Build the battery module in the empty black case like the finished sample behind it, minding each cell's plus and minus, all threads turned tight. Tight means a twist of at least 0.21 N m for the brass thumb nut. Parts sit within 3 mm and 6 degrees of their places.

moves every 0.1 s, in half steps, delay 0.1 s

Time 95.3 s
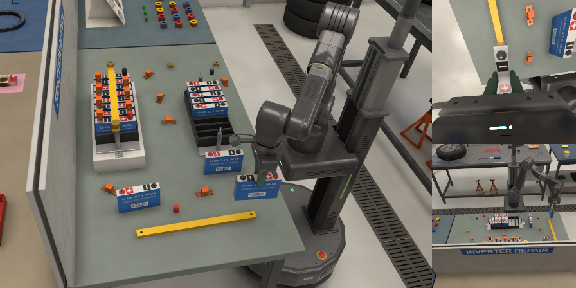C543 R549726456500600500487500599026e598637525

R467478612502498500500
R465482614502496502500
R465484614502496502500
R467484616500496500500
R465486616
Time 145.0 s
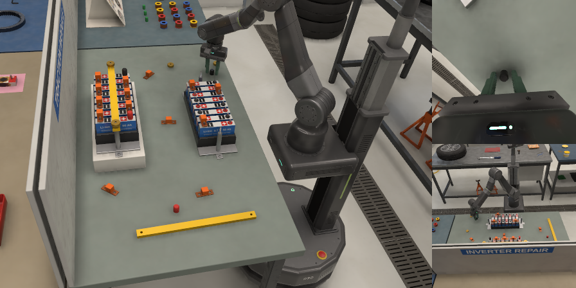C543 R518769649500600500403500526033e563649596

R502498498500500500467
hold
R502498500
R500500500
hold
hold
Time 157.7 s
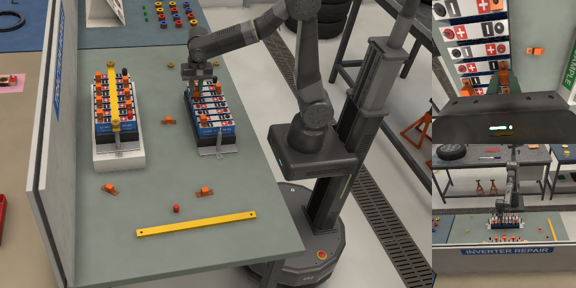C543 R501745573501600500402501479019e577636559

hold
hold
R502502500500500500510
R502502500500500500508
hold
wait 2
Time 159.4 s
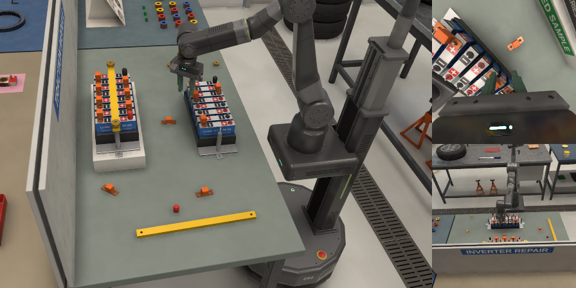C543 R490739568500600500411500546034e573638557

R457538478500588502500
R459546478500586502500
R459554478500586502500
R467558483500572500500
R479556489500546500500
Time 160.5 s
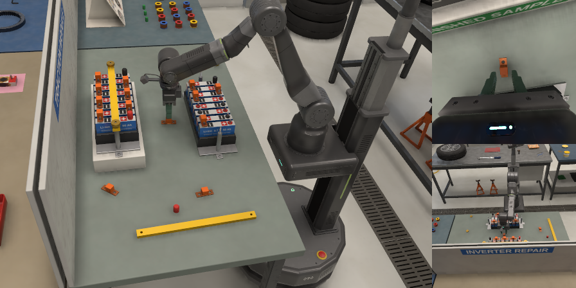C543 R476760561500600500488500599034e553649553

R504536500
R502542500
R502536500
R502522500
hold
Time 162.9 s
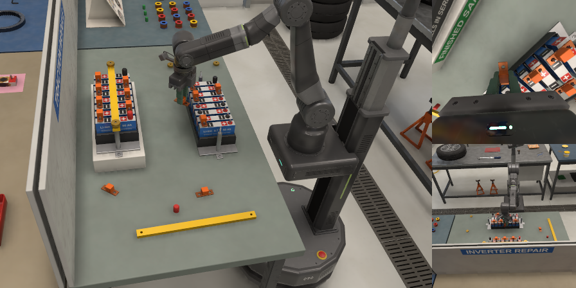C543 R490741558500600500555500584019e572638554

R556484490500580500500
R552490490500576500500
R538504492500558500500
R524514495500536500500
R512512497498518498500
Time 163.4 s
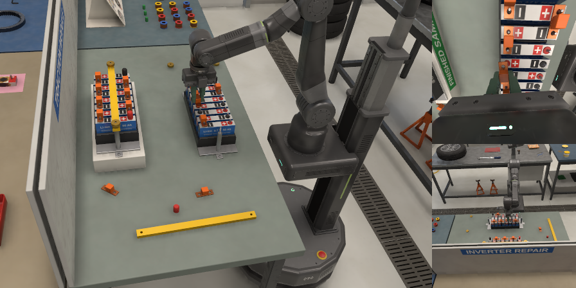C543 R503738555500600500596500529019e584634554

hold
R502500500500500500500
hold
hold
R500504500
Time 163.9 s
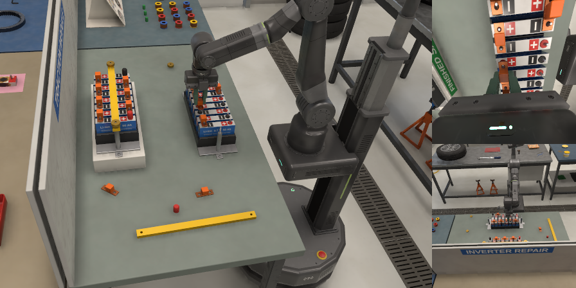C543 R505740555501600499598500522019e584634554

R500510500502500502500
R502514500
R502516500
R502518502
R502518502
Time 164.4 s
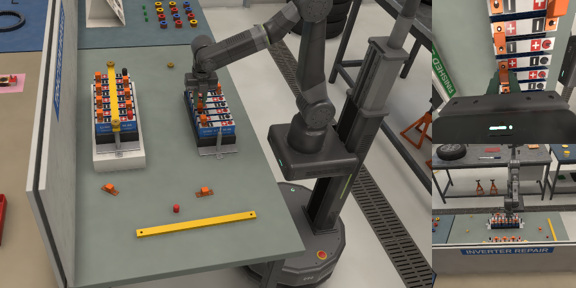C543 R505743555500600500598500522019e583634554

R502510500
hold
hold
R500506500500500500510
R500506500500500500508
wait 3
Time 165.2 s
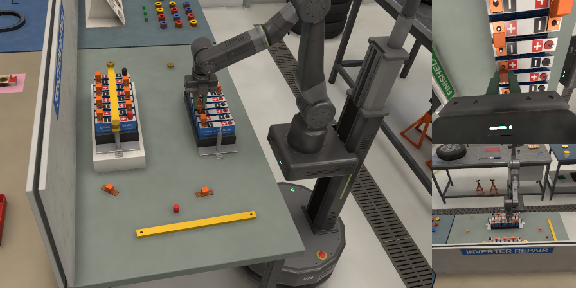C543 R505745555500600500598500522027e582635554

hold
R502486500
R502466500
R499450484500498500506
R496446454500496500500
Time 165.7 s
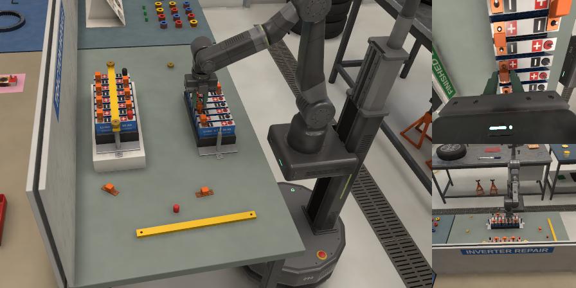C543 R505742555500600500598500522027e583634554

R491462422500494500500
R488490398500492500500
R485514387500490500500
R483526385498490500500
R483528385498490500500
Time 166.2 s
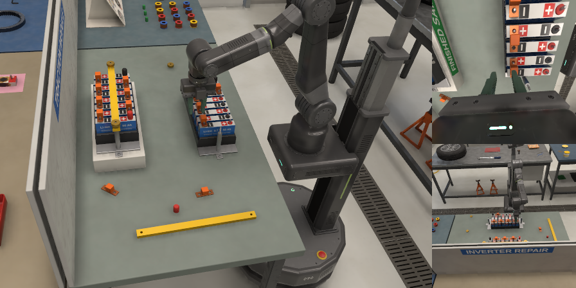C543 R502736533500600501596500528033e583635548

R485530385500490500500
R485530385500490500500
R485530387498490500500
R485528387498490500500
R485528387498490500500
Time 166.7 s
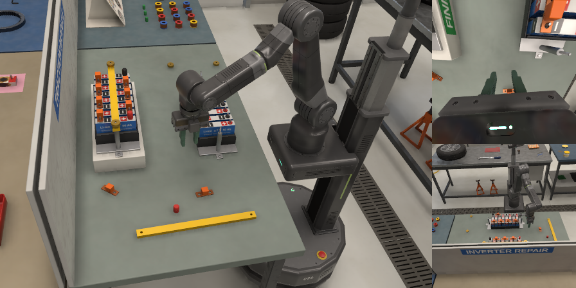C543 R497744502500600501593499537033e573642533

R485528387498490500500
R485528389498488502500
R485530389498490502500
R485530391498490500500
R488534410498492500500
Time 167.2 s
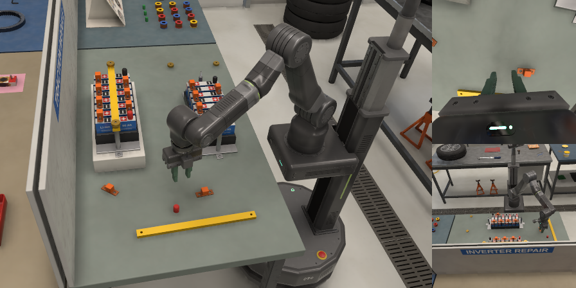C543 R493752470500600501589500546033e564653514

R491534440498494500500
R497526470
hold
hold
hold
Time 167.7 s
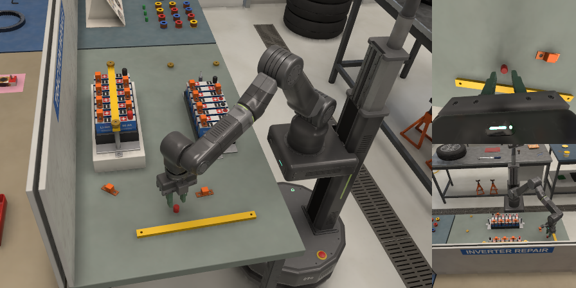C543 R491760455500600500587500550033e560663504

R500498502
R500508502
R502526504
R502540504
R502540502
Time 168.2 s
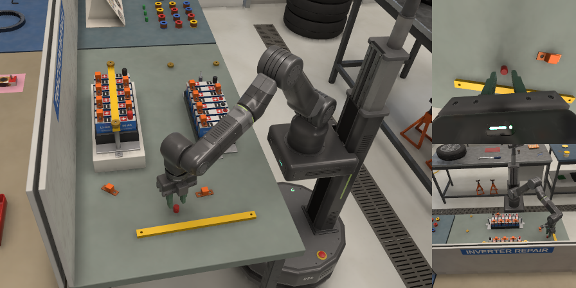C543 R491762455500600500587500550033e559663503

R502530502
R502512502
hold
hold
R500498502500500500467
hold
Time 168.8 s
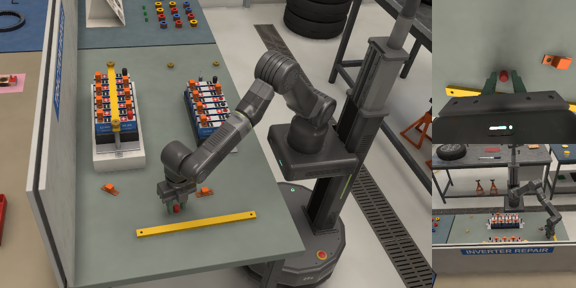C543 R491769455500600500587500550033e558666502

hold
hold
hold
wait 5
R502498504
hold
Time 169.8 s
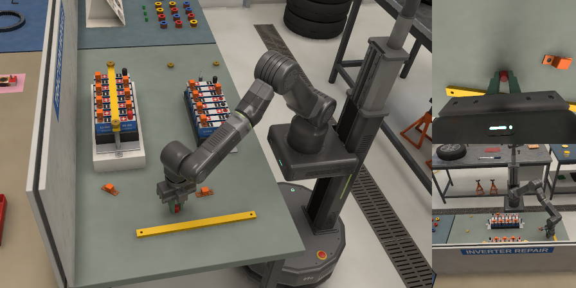C543 R491769455500600500587500550018e558666502

R502498504
hold
hold
R502472504
R504444508
R515422527
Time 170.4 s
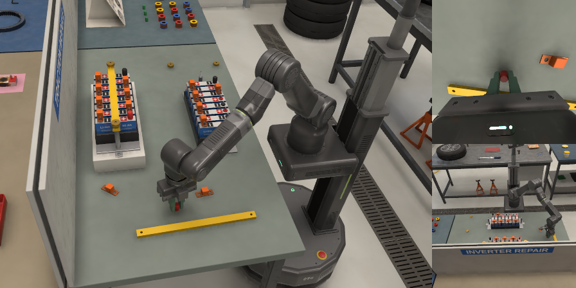C543 R491765456500600500587500550018e558665503

R526416549
R535424571
R544442584500502500500
R548458594
R550466598
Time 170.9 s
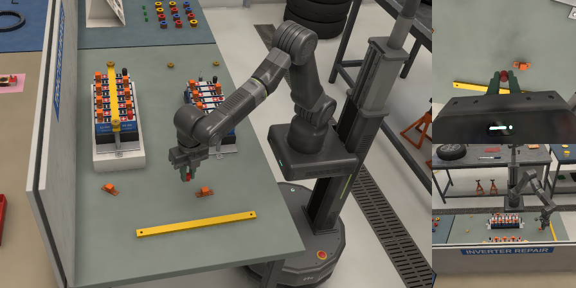C543 R500747472500600499587501549018e569650516

R550472600
R550474600502502500500
R552476600
R552476598
R552476600
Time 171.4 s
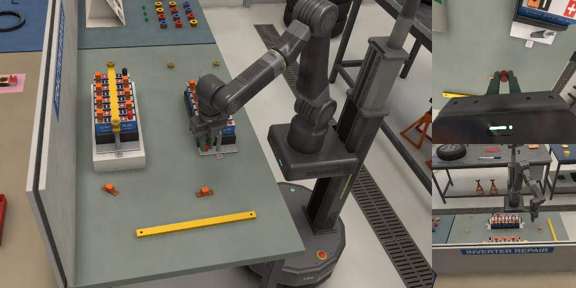C543 R513740499499600500587501548018e584637535

R550476600500502500500
R550478600
R550480598
R550488598502502498500
R548500594
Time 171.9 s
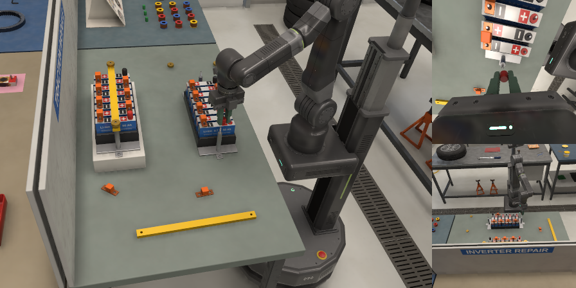C543 R527734526499600499588501548018e602631553

R535520569
R520534537
R507526514
hold
hold
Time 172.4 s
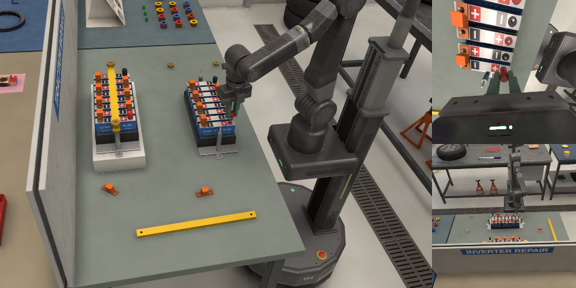C543 R533739539500600500588500547018e609630558

R500500500
hold
R500506498
R498512498
R498516498
R500518500
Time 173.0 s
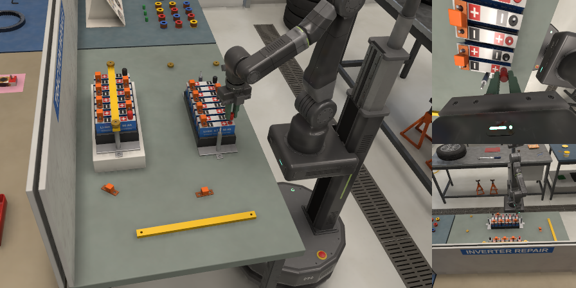C543 R533741539500600500588500547018e607630557

R502518500
R500518500500500502500
hold
hold
hold
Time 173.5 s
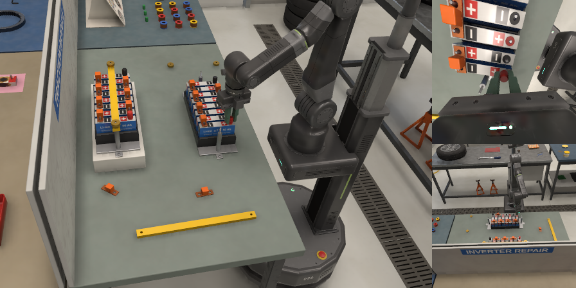C543 R533745539499600500588500547018e605630556

hold
R500500500
R500502498
hold
hold
hold
R500502500500500500510
R500502500500500500509
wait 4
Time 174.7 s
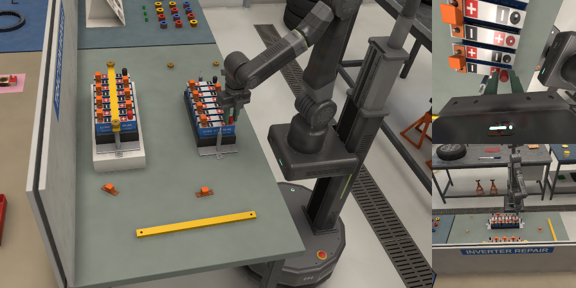C543 R533745539500600500588500547027e605631556

R500488500
R500470500
R495462484500490500507
R486466455500470500500
R477484425500452500500
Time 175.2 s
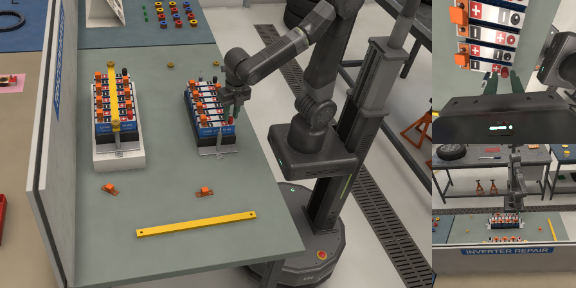C543 R533740537499600500587500550027e607630557

R470506407500440500500
R468520399500434500500
R467524395500432498500
R467526395500432498500
R467526397498432500500
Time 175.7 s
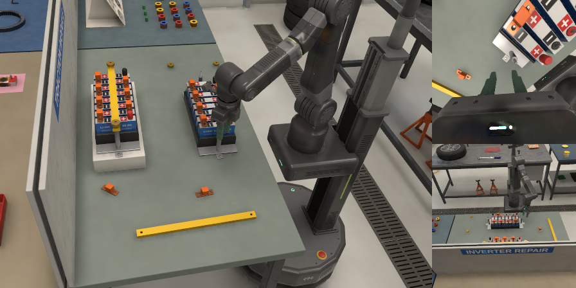C543 R525741512500600501548499588034e595633546

R467526397498432500500
R467526397498432500500
R470534403498434500500
R472544411498440500500
R477548431498454500500
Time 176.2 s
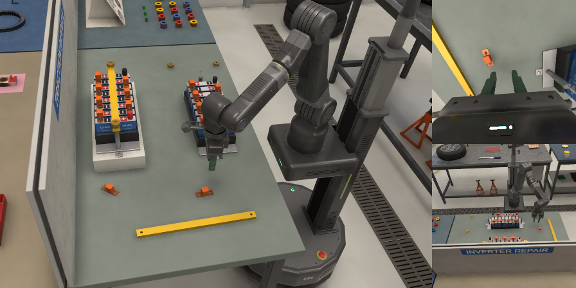C543 R516749484500600501485499599034e581640527

R488546460498474502500
R495534486498490502500
hold
R502502502500500500500
hold
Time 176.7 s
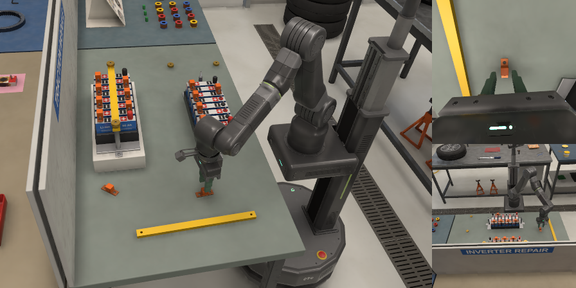C543 R513760474500600500462500593034e574647517

hold
hold
hold
R502496506
hold
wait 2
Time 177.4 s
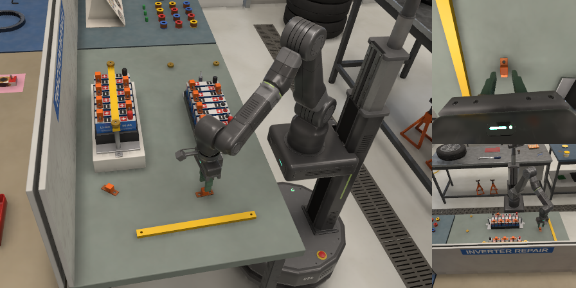C543 R513760474500600500463500593034e574647517

R502512502500508500500
R502526504500514500500
R502540504
R502544502498504500500
R502530502
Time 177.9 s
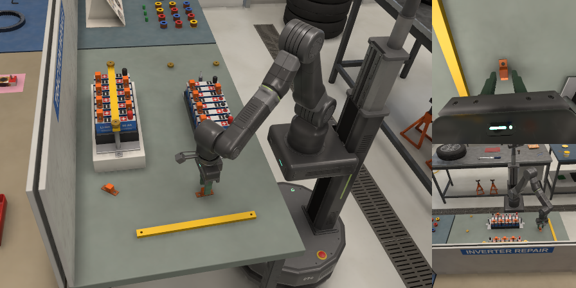C543 R513765474500600500468499595034e572648515

hold
hold
R502496502500500500466
R502498502
hold
